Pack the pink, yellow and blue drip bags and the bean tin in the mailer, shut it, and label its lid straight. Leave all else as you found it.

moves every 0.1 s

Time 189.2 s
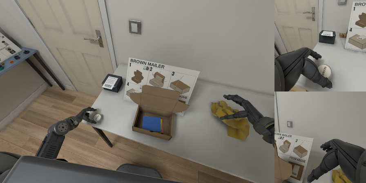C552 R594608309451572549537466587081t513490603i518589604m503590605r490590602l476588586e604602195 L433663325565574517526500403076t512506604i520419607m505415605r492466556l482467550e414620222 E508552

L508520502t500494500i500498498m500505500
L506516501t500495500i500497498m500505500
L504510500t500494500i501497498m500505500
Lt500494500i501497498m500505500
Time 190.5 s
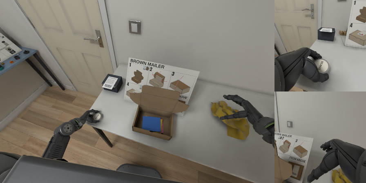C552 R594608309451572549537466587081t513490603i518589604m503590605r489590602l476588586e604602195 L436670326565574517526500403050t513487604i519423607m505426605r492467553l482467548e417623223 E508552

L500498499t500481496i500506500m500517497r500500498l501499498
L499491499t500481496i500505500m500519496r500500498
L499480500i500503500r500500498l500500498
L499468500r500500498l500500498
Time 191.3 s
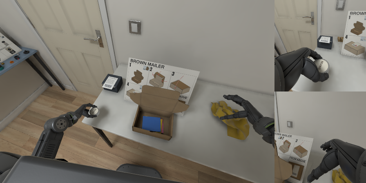C552 R594608309451572549537466587081t513490603i518589604m503590605r489590602l476588586e604602195 L438650326564575517526500403047t514487604i519428608m505426605r492467549l482466544e415621221 E508552

L538471497500506500500t499481496i500501500m500519496r500499499l500499499
L552485496500508500500
L560493495500508500500
L564497494500509500500e529514507
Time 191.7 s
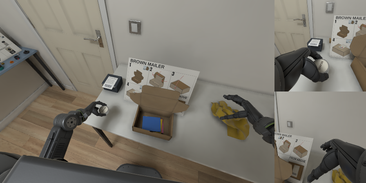C552 R594608309451572549537466587081t513490603i518589604m503590605r489590602l476588586e604602195 L456644324565575512518500402048t513487604i519427608m505426605r492466548l482465543e419623223 E508552

L565498494500509500500t499481496r500499499
L566498494501509501500
L566498494500509501500e520510514
L566498494500509500500e511507519
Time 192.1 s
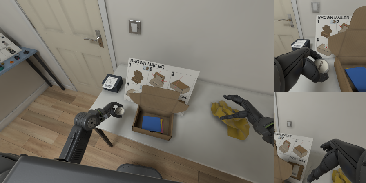C552 R593609309451572549537466587081t513490603i518589604m503590605r489590602l476588586e603602195 L479644322565576505507500400048t513487604i519426607m505426605r492465547l482465543e429628226 E508552

L565498494500509500500e507507523
L565498494500509500500e508506527
L565499493500509500500e510506530
L563501494500508500500e508504534
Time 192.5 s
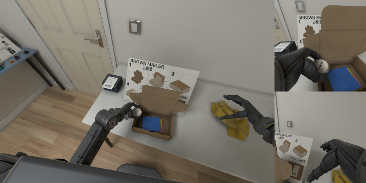C552 R594608309451572549537466587081t513490603i518589604m503590605r489590602l476588586e604602195 L502643320565576498497500400048t513487604i519426607m505426605r492465547l482465543e433630235 E508552

L559505494500507500500e511504533
L553511494500505500500e512503528
L545516494e512502522
L529514496e508500514
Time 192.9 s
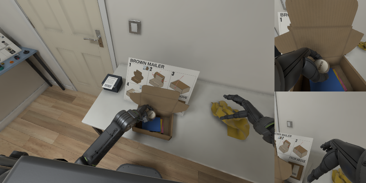C552 R593608309451572549537466587081t513490603i518589604m503590605r489590602l476588586e603602195 L519646318564577495491500400048t513487604i519426607m505426605r492465547l482465543e437631245 E508552

Le503500507
hold
L499500499
hold
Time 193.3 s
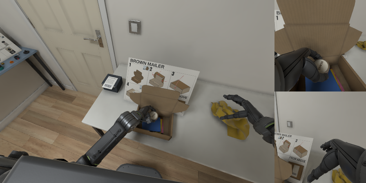C552 R593608309451572549537466587081t513490603i518589604m503590605r489590602l476588586e603602195 L523649318564576494491500400048t513487604i519426607m505426605r492465547l482465543e438631247 E508552

L499501499
L500510499e494499504
L500520499e490498507
L500526500e492498506
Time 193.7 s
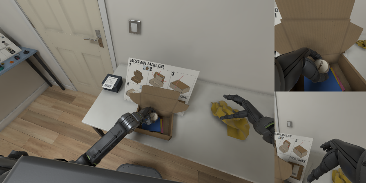C552 R593608309451572549537466587081t513490603i518589604m503590605r489590602l476588586e603602195 L523653318564577494491500400048t513487604i519426607m505426605r492465547l482465543e436631248 E508552

L499526500e496499501
L499521499e500500499
L499515498e500500498
L499511499
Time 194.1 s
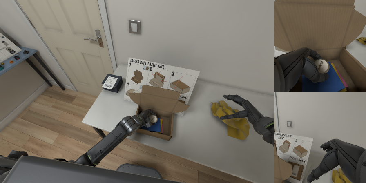C552 R593608309451572549537466587081t513490603i518589604m503590605r489590602l476588586e603602195 L523660318564576494491500400048t513487604i519426607m505426605r492465547l482465543e435631248 E508552

L499509499
hold
hold
hold
hold
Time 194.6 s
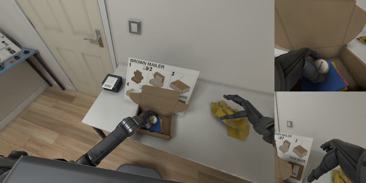C552 R593608309451572549537466587081t513490603i518589604m503590605r489590602l476588586e603602195 L523662318564576494491500400048t513487604i519426607m505426605r492465547l482465543e436631247 E508552

Lt499490499i500502500m501509499
Lt500499500i500501500m500501500
Lt500501500i500499500m500499500
Lt500501500i500497500m500499500
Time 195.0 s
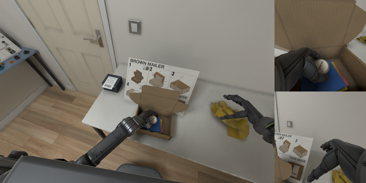C552 R593608309451572549537466587081t513490603i518589604m503590605r489590602l476588586e603602195 L523662318564576494491500400051t513489605i520426608m505424605r492465547l482465543e436631247 E508552

Lt500502500i500496500m500498500
Lt500502500i500497500m500498500
Lt500508500i500493499m500496500r500501503l500501503
Lt500510500i500492498m500498500
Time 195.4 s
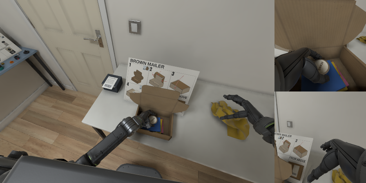C552 R593608309451572549537466587081t513490603i518589604m503590605r489590602l476588586e603602195 L523662318564576494491500400061t512494605i520419607m505421605r492466549l482466544e436631247 E508552

Lr500501506l501502503
Lm500501500l501501504
L499498500i500499499
L499497500i500500499r500500502
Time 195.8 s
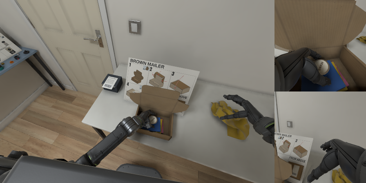C552 R593608309451572549537466587081t513490603i518589604m503590605r489590602l476588586e603602195 L523662318564576494491500400067t512500605i519419607m505421605r492466554l482467549e436631248 E508552

L499492500i501498499l500500502
L498486499i501500499r500500501
L496480499i501499498
L494475499500500498500r500500501
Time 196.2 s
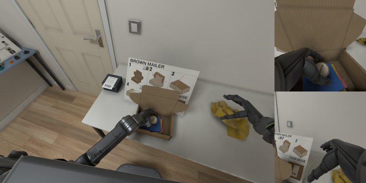C552 R593608309451572549537466587081t513490603i518589604m503590605r489590602l476588586e603602195 L523657318564576494491500400066t512500605i520421607m505421605r492466555l482467550e435631248 E508552

L486470500500500495500i500498498
L473463500499501490500i500501499
L459464502499502487500
L447471506498504486500
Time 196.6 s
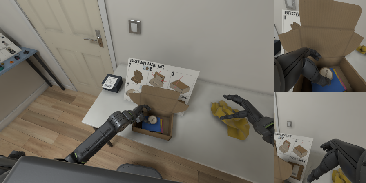C552 R593608309451572549537466587081t513490603i518589604m503590605r489590602l476588586e603602195 L515646318571570493491500400066t512500605i520421605m505421605r492466556l482467550e426628248 E508552

L440479510498506487500
L437484513498507488500
L447487512499505490500e435453520
L466492508e460467514
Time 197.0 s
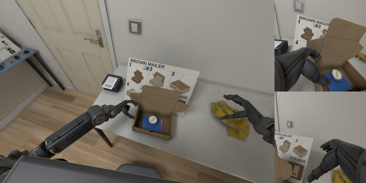C552 R594608309451572549537466587081t513490603i518589604m503590605r489590602l476588586e604602195 L495639322580559486483500401066t512500605i520422605m505421605r492466556l482467550e402615253 E508552

L485496503500501497500e483484506
hold
hold
hold
